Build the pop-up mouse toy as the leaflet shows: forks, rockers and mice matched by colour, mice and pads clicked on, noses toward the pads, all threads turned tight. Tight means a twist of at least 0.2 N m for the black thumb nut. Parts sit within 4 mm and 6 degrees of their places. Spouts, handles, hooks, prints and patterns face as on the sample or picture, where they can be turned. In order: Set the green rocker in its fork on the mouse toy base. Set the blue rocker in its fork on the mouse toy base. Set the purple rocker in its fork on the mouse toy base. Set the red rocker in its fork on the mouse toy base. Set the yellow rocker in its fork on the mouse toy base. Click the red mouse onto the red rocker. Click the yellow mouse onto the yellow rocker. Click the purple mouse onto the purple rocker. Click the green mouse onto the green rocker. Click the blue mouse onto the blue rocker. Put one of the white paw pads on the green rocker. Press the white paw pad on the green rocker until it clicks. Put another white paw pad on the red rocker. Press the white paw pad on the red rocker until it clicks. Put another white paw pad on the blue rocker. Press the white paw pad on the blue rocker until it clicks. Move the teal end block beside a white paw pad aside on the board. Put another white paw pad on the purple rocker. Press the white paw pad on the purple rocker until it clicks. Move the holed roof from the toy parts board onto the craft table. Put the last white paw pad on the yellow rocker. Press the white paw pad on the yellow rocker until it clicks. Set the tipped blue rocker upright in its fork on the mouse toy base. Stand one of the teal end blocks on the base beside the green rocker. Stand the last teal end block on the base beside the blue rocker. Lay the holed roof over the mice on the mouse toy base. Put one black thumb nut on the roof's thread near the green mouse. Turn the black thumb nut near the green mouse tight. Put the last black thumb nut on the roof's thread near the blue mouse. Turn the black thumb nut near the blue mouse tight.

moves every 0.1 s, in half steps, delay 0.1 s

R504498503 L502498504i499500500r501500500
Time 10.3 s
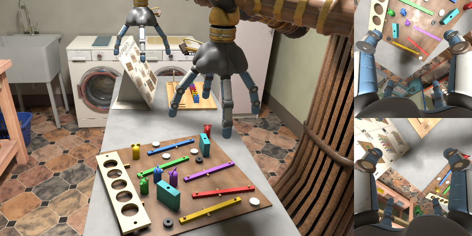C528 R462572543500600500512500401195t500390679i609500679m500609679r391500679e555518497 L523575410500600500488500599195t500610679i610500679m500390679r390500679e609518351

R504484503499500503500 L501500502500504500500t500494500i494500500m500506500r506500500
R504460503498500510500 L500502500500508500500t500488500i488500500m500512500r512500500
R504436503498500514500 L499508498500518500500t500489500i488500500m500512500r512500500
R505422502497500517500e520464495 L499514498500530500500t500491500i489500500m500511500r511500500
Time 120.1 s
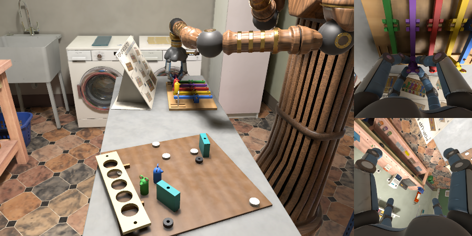C528 R447497567445582483525497403195t500390679i609500679m500609679r391500679e563492533 L498627620500600500576500435027t500523676i523499676m500476676r477500676e532556521

L497442466500496500500t500506502i506501502m500495502r495500502e493466470
L496470449500494500500r495500501
L495490429499490498500t500503501i503501501m500497501
L491496411499488498500
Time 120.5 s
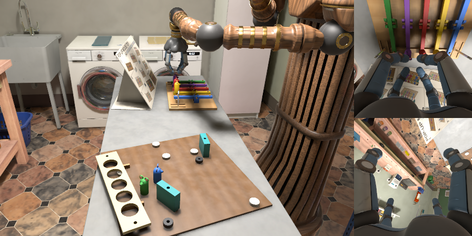C528 R447497567445582483525497403195t500390679i609500679m500609679r391500679e563492533 L498615613499600500578501437036t500528678i528500678m500472678r472500678e531549514

L489500392500486500500e498504402
L490502379500484500500i501500500e504504390
L488502371499484498500e511508387
L489502368499484498500e518512388
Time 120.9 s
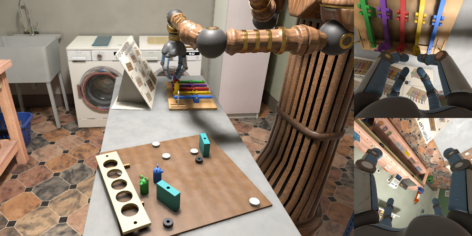C528 R447497567445582483525497403195t500390679i609500679m500609679r391500679e563492533 L495615590499600501584501446039t500529679i529500679m500471679r471500678e531550492

L489502368499482498500m500499500e523508390
L487500369497482499500e529504393
L487500369497484499500e535510400
L487500369499484498500e539510404
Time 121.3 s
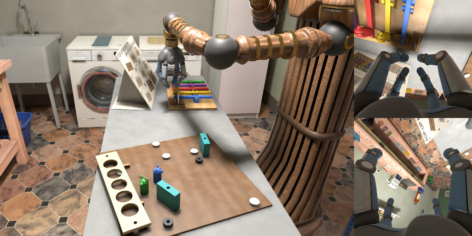C528 R447497567445582483525497403195t500390679i609500679m500609679r391500679e563492533 L492615564499600501590501456039t500529679i530500679m500470679r471500678e536552466

L487502369499482498500e544508406
L487502369497482499500e546504414
L485500370497484499500e548504420
L486502372500484500500e552504423
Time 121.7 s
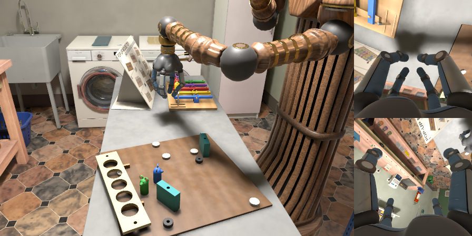C528 R447497567445582483525497403195t500390679i609500679m500609679r391500679e563492532 L489615535500600501595500468040t500529679i530500679m500470679r471500678e546553445

L488502371500482500500e553502429
L488500371497482499500e549500439
L489500373497482499500e551500443
L487500374498484501500e550500448
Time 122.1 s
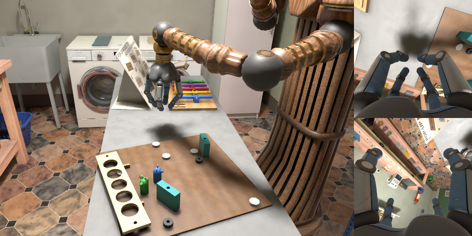C528 R447496567445582483525497403195t500390679i609500679m500609679r391500679e563492532 L485616502500600501598500483040t500529679i530500679m500470679r471500678e559554428

L486500372498484501500e549500453
L486500372498482501500e540502463
L486500372498482501500e539500466
L486500372498484501500e532498474
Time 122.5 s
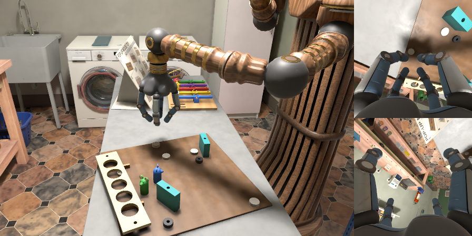C528 R447497567445582483525497403195t500390679i609500679m500609679r391500679e563492533 L482617472500600501600500496040t500529679i530500679m500470679r471500678e570554416

L488500371497484499500e529496477
L489498373498482501500e525498482
L489500377498482501500e516498488
L487498382498484501500e508494494
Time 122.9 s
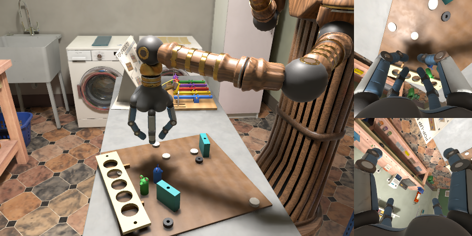C528 R447497567445582483525497403195t500390679i609500679m500609679r391500679e563492533 L479617443500600501600500509040t500530679i530500679m500470679r471500678e578553410

L491500396498486501500e505500497
L491500411498488501500e496496502
L493502433498490501500
L495506452496494502500
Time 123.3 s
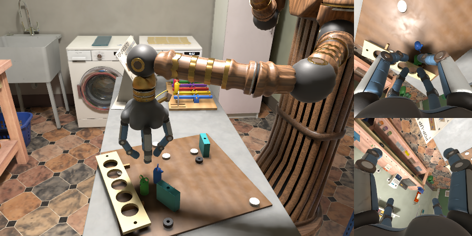C528 R447496567445582483525497403195t500390679i609500679m500609679r391500679e563492532 L477618421500600501598499519040t500529679i530500679m500470679r471500678e580552408

L495516471496496502500
L499526487
L501518497
hold
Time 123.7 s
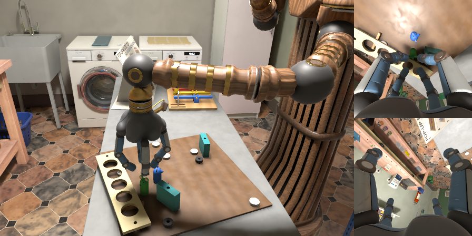C528 R447497567445582483525497403195t500390679i609500679m500609679r391500679e562492533 L475621411500600500597500523040t500529679i530500679m500470679r471500678e580554409

L502498504
hold
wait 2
L503496505
L502496508
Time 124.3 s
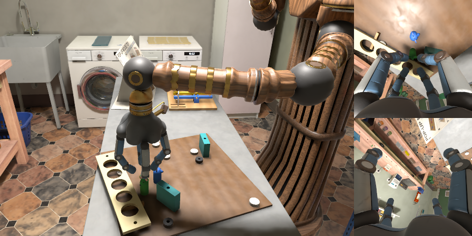C528 R447497567445582483525497403195t500390679i609500679m500609679r391500679e563492533 L475623410500600500597500523040t500529679i530500679m500470679r471500678e580554409

hold
hold
hold
L504510503
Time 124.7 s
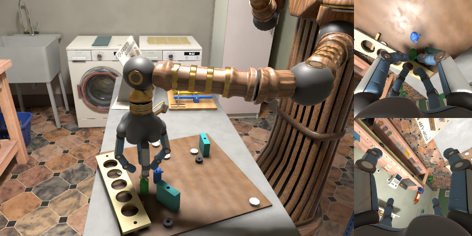C528 R447497567445582483525497403195t500390679i609500679m500609679r391500679e563492533 L475623411500600500597500523040t500529679i530500679m500470679r471500678e580554409

L504528503
L504550503500498500500e493524508
L501562502t500497500i498500500m500502500r502500500
L502554504t500495500i496500500m500504500r504500500
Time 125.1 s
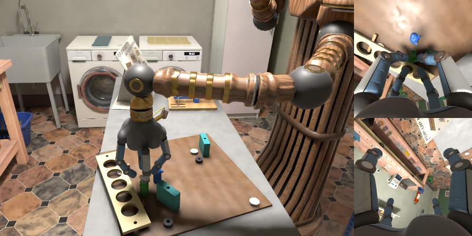C528 R447497567445582483525497403195t500390679i609500679m500609679r391500679e563492533 L475629411500600500597500524040t500529679i530500679m500470679r471500678e580557409

L502534504i496500500m500504500
L503514501t500495500i495500500m500505500r504500500
Lt500496500i495500500m500505500r504500500
Lm500505500r504500500
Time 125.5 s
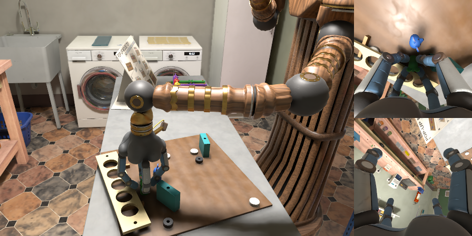C528 R447497567445582483525497403195t500390679i609500679m500609679r391500679e563492533 L475638411500600500597500524031t500524679i526500679m500474679r474500678e580562410

Lt500495497i492500496m500508496r508500496
Lt500498500i498500500m500502500r501500500
Lt500497499i496500498m500505498r504500499
Lt500488494i483500491m500518491r516500492
